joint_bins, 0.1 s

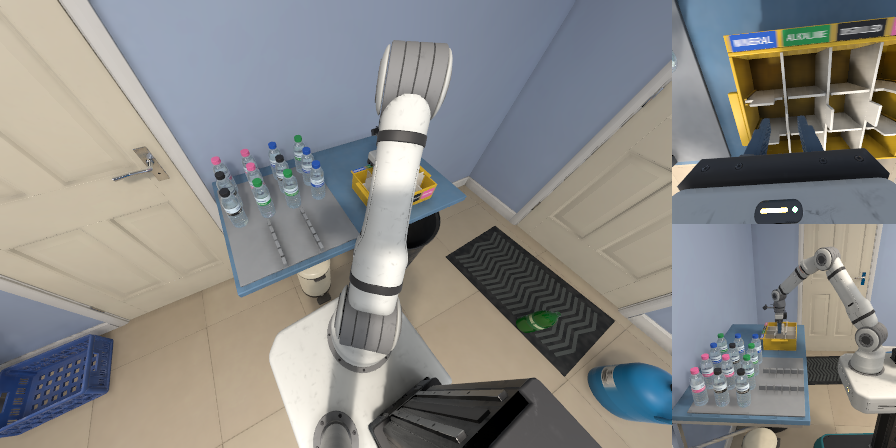R joints 42 34 98 0 48 -38, 474 -369 110, 0 0 -100, -7 -100 0, 38. Torso joints 529. Base. Camera -13 113 692, 52 -30 -80, -50 -86 0

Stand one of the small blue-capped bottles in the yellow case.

121 124 129 128 132 135 117 128 128 128 128
